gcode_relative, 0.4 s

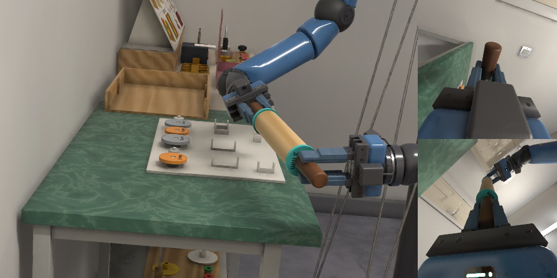R 453 -12 158, 29 95 -6, -85 29 45, 27. L 537 254 140, 90 -44 -9, 11 4 99, 27. Base. Camera 1241 1092 476, -50 -82 -27, -86 50 9

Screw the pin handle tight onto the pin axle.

T1 G91 G1 X0.2 Y0.0 Z-0.3 A15.0 B43.3 C2.6 S0.0
T2 G91 G1 X0.0 Y0.0 Z0.0 A0.0 B0.0 C0.0 S0.0
